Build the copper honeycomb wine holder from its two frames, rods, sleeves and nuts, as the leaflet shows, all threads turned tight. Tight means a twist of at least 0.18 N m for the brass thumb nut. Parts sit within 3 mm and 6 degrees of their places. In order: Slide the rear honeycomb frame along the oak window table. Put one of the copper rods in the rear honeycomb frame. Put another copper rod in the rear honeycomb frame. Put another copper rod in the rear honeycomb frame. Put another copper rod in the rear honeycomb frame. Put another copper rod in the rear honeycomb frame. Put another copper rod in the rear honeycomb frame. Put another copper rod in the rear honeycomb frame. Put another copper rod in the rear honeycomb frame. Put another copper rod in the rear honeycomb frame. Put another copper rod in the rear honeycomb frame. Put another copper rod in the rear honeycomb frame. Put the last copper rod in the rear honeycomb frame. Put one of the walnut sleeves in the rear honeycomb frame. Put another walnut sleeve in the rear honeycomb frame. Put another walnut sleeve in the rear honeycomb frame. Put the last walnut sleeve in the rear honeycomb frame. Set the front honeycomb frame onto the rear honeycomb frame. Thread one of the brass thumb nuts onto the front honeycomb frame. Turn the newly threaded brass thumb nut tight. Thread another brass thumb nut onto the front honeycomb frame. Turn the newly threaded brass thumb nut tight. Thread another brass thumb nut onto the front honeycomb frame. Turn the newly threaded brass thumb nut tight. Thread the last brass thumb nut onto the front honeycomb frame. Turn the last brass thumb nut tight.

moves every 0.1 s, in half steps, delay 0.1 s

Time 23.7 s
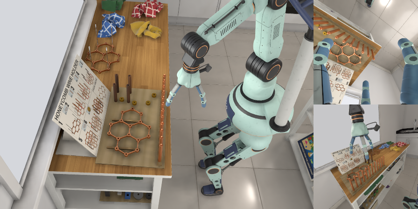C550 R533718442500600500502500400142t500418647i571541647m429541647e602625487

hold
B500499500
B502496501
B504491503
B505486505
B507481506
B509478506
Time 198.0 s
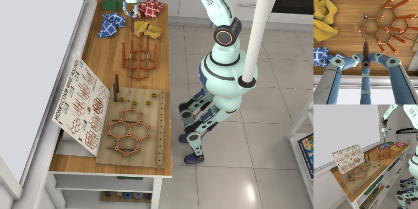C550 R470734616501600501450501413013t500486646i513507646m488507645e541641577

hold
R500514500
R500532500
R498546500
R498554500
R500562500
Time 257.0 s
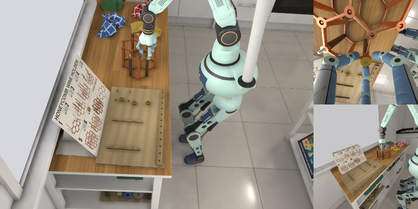C550 R493762560501600500596500473033t500475647i521512647m479512647e550633557

hold
R500500502500504500500t500505500i496497500m505497500
R500500504500508500500
R500500502500512500500t500505500i495497500m505497500
R500500500500516500500t500501499i498499499m503498498
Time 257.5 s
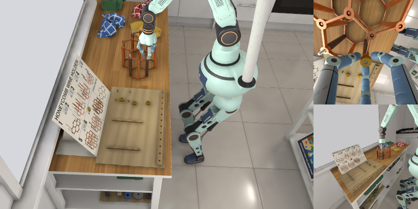C550 R493762561501600500595500468025t500480647i517509647m482511648e550633557

R500500500500528500500t500503498i495498497m507496496
R498500500500544500500t500506497i491495495m511494494
R498500502502570500500t500503499i495498498m507496497
R500500502502592500500t500503499i494498497m507495497
R500498500500602500500t500503499i492497497m508493496
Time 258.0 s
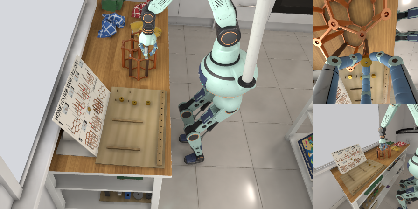C550 R493762561501600501565500424021t500482645i516508646m484511646e550633557

R500500500500606500500t500504498i491497496m509492495
R498500500500606500500t500506498i489496495m509492495
R498500500500606500500t500506497m510491494
R498500502502606500500i488496494
R498498502502604500500i488497494m509492495
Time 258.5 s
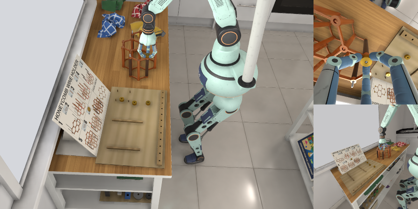C550 R494762561501600501472501404020t500482645i517508646m485510646e550634557

R498498502500606502500
R498500502500606502500m508492495
R498498502500606500500
R498498502500606500500
R498500502500604500500
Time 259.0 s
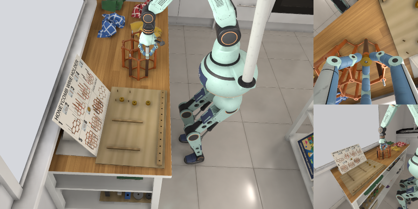C550 R494762561501600500404501471020t500482645i517508645m485509646e550634557

R498498502500606500500
R498498502502608500500
R498498502502606500500i488498495
R500498502500604502500
R500498504500606502500
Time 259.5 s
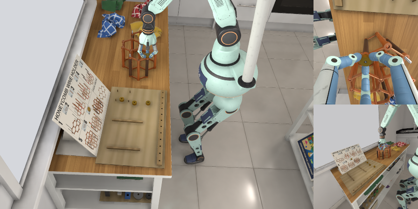C550 R493762560501600500424500565020t500481645i516507645m484508646e550634557

R500498502500604500500
R500500502500604500500t500508497m509495496
R500500502502604500500
R500498502502608500500
R500498502500606500500
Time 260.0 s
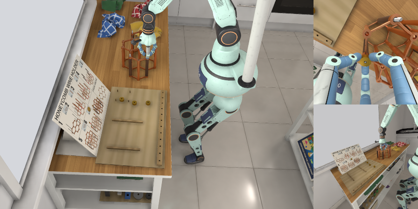C550 R493762560501600500513500599020t500481645i515508645m484508646e550634557

R500500502500606500500
R500500502502604500500i490498496
R500500502502606500500
R500500502502606500500i491497496m511495494
R500500502500598500500
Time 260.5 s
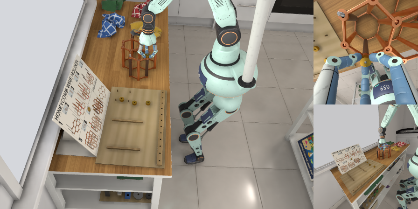C550 R493762561501600500590499543020t500482645i515508645m483509646e550634557

R500500502500562500500
hold
R500498500
hold
Rt500505498i493497497m509495496
R500500502500496500500t500502499i498499499m503498499
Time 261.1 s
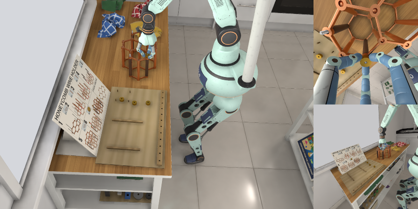C550 R493762561501600500599499517020t500482645i515508645m483509646e550634557

R500500502500490500500t500499500i501501500m499500500
R500498500500480500500t500497500i503502500m497502500
R500500500500464500500t500497500
R500500500500434500500
R502500500500408500500
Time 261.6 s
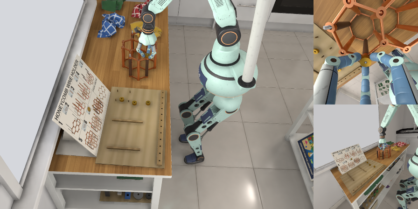C550 R493762561501600500592499539027t500479645i517510645m480511646e550634557

R502500500500396500500t500499500i502501500
R500500500500394500500t500498501i502501501m499501500
R500500500498394500500i503501501
R500500500498392500500i502501501
R500500500500394500500t500499500
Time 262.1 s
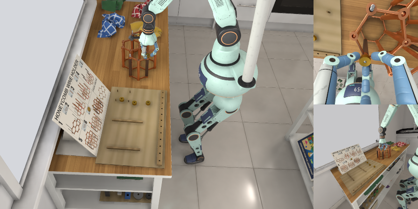C550 R493762561500600500520500598031t500477646i520511646m479512646e550633557

R500500500500392500500t500499500
R500500500500394500500
R500500500500394500500
R500500500500392498500
R500500500498392498500
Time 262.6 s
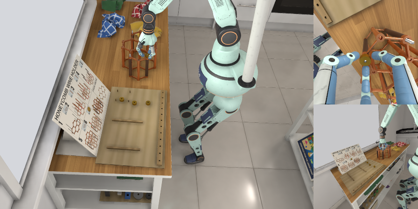C550 R493762561500600501427500569032t500476646i520512646m479512646e550633557

R498500500498394500500
R500500500500394500500
R500500500500392500500
R500500500500394500500
R500500500500392500500
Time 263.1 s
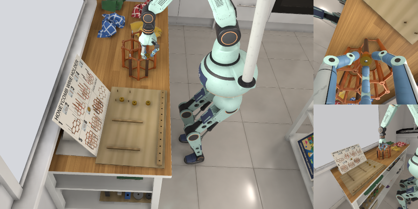C550 R493762561501600500403501475032t500476646i520512646m479512646e550633557

R500500500500392500500
R500500500500394500500
R500500500500394498500
R500500500500394498500
R500500500500394500500
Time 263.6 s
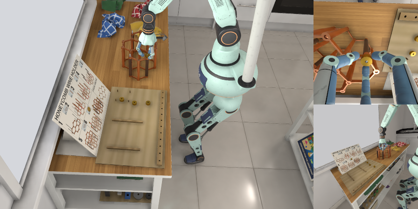C550 R493762561501600501470501405032t500476646i520512646m479512646e550634557

R500500500500394500500
R500500500500394500500
R500500500500394500500
R500500500500394500500
R500500500498392500500
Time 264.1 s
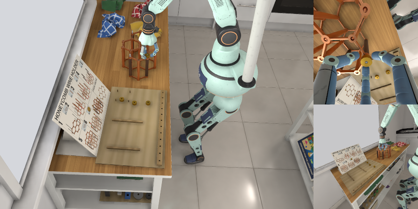C550 R493762561500600501565501424032t500476646i520512646m479512646e550633557

R500500500498402500500
R500500500500440500500
R500500500502478500500
hold
hold
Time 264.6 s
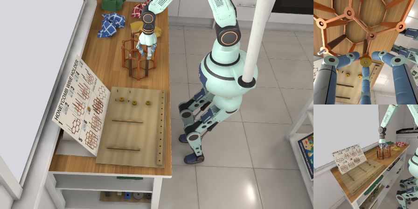C550 R493762561500600501596500472032t500476646i520512646m479512646e550633557

R500500500500504500500t500504500i496498500m504498500
R500500502500508500500
R500500502500512500500t500504500m504498500
R500500500500516500500t500500501i499500500m500499500
R500500500500528500500t500502499i497498498m505497498
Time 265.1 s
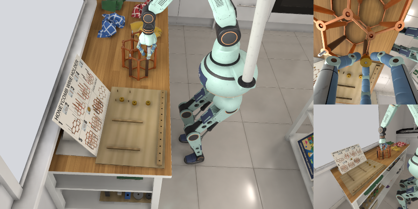C550 R493762561500600501594500465025t500480646i517510646m481511647e550633557

R500500500500544500500t500506497i492496496m509494495
R500500500500570500500t500509496i489494495m512493494
R498500500500592500500m511493494
R498500502500602500500t500505498i492497496m509494496
R498500502500604500500i490496495m509492495
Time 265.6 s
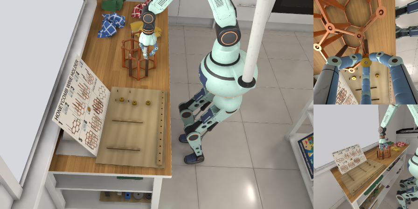C550 R493762561501600501556500417020t500483645i516508645m484511645e550634557

R498500500500606500500i489496495
R498500500502606500500
R498500502502606500500i488497495
R498500502500604502500m508492496
R498500502500606502500m507492496
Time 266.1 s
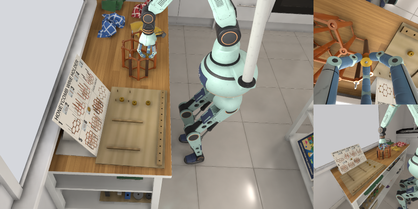C550 R494762561501600501461501408020t500483645i516507645m485511645e550634557

R498500502500604500500i488498495
R496500501500604500500
R496500503502606500500
R498500504502606500500
R498500502500606500500
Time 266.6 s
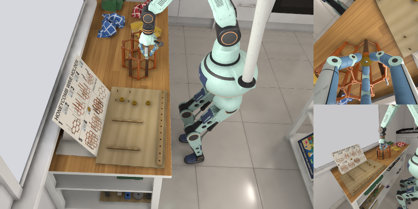C550 R493762561501600501402501482020t500482645i516507645m485509645e550634557

R498500504500604502500
R500500504500606502500t500507497m507495496
R500500504500606500500
R500500504500604500500
R500500502502604500500
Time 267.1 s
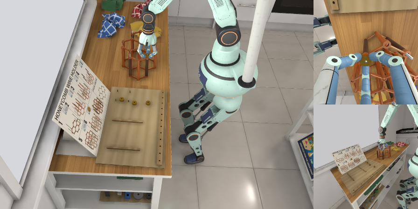C550 R493762560501600500431501572020t500481646i516507645m484508645e550634557

R500500502502606500500
R500500504500606500500
R500500504500606500500
R502500502502604500500
R502500502502604500500
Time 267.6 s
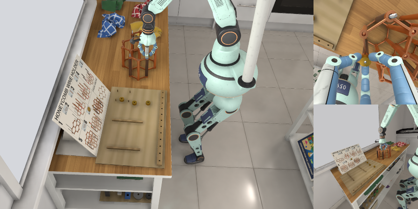C550 R493762561500600500523500597020t500481646i515507645m483508646e550634557

R502500502500604500500
R502500502500606500500
R502500502502604500500i490499496m509496496
R502500500502596500500
R500500500500560500500
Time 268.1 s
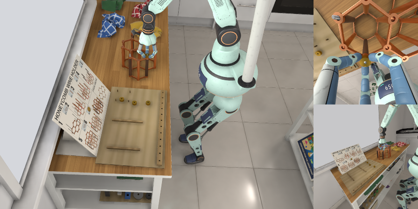C550 R493762561500600501594500535020t500482645i514508645m483509646e550634557

hold
R500500500500504500500t500505498i492499497m508497497
Rt500503498i494499497m506498497
hold
R502500500500498500500t500503499i495499498m505498498
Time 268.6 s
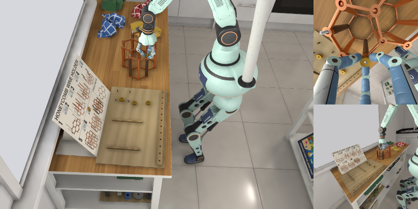C550 R493762561500600500599500517021t500482645i515508645m483510646e550634557

R502500500500496500500t500501500i498500500m502499500
R502500500500490500500t500499500i501501500m499500500
R500500500500478500500t500497500i502502500m497502500
R500500502500464500500m498502500
R500500500500436500500
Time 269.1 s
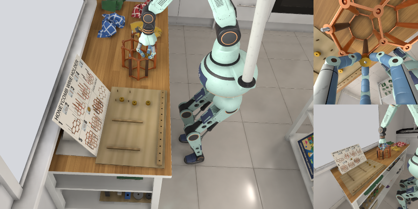C550 R493762561500600500596500529025t500479645i516509645m481510646e550634557

R500500500500408500500i502501500
R500500500500396500500t500498501i503501501
R500500500500394500500i503502501m499501501
R500500500500392500500t500498501i503502501
R500500500500392500500
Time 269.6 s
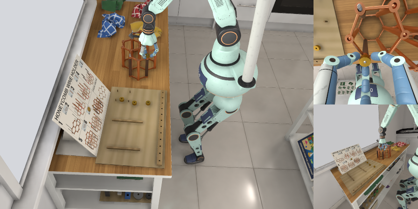C550 R493762561500600501538500592030t500477646i519511646m480512646e550634557

R500500500500392498500t500499500
R500500500498394498500
R500500500498394500500
R500500502500394500500
R500500500500394500500
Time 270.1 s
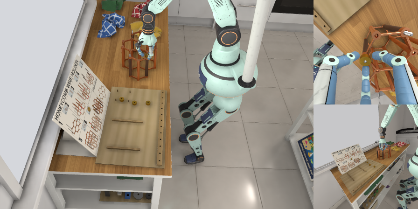C550 R493762561500600500442500581032t500476646i521512646m479512647e550634557

R500500500500394500500
R500500500500394500500
R500500500500392500500
R500500500500392498500
R500500500500394498500
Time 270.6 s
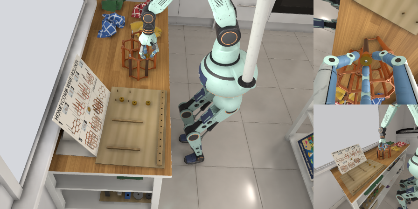C550 R493762561500600501400500494033t500476646i521512646m479512647e550634557

R498500500498392500500
R500500500498394500500
R500500500500394500500
R500500500500392500500
R500500500500394500500
